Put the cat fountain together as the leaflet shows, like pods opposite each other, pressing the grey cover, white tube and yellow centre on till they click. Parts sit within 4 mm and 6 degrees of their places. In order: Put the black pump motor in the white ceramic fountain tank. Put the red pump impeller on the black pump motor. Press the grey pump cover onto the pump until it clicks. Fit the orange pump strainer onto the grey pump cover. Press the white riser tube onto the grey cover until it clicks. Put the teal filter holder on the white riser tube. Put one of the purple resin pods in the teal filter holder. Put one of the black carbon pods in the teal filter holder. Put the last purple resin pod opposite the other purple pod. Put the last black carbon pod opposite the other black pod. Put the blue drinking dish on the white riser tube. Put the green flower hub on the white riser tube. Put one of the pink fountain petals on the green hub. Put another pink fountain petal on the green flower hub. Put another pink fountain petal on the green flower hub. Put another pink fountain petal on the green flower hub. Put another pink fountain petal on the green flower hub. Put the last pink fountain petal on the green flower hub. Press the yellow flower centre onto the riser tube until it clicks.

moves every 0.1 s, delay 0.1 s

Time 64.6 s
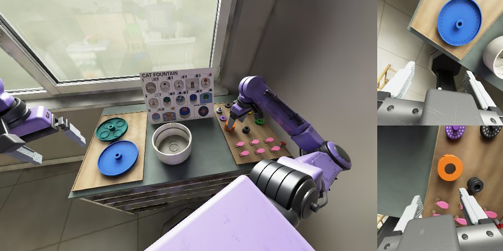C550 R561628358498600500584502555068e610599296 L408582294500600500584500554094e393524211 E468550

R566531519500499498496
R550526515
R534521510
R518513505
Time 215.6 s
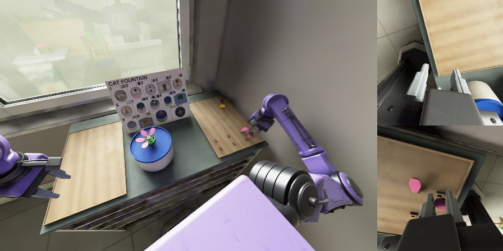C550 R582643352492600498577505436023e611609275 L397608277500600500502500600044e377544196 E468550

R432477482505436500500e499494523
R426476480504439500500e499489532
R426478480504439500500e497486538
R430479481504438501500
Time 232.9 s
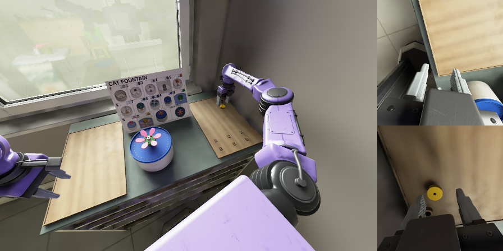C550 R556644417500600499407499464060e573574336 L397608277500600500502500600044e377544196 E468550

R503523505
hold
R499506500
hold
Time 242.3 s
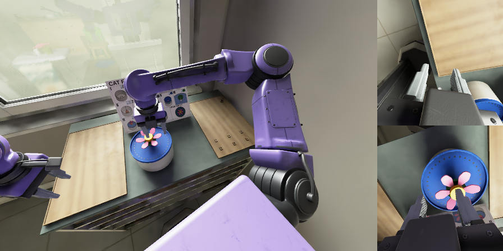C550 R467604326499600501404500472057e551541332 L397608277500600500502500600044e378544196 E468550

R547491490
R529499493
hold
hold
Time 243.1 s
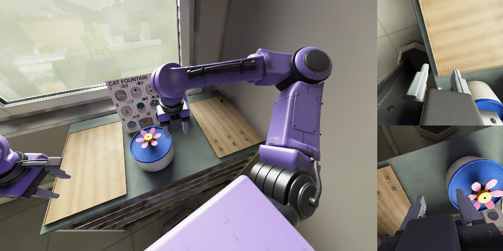C550 R485600322500600500404500472060e569542328 L397608277500600500502500600044e377544196 E468550

hold
hold
hold
hold
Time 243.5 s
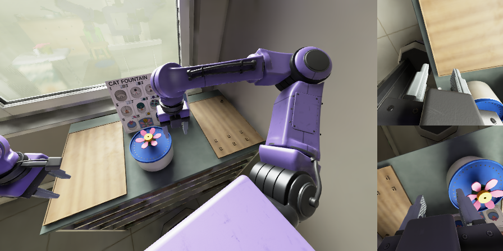C550 R485600322500600500404500472060e569542328 L397608277500600500502500600044e377544196 E468550

hold
hold
hold
hold
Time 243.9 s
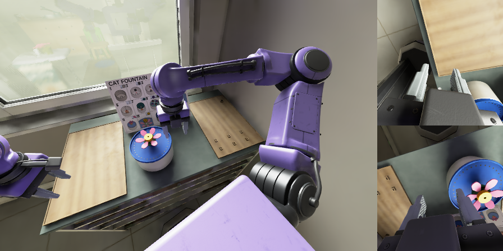C550 R485600322500600500404500472060e569542328 L397608277500600500502500600044e377544196 E468550

done
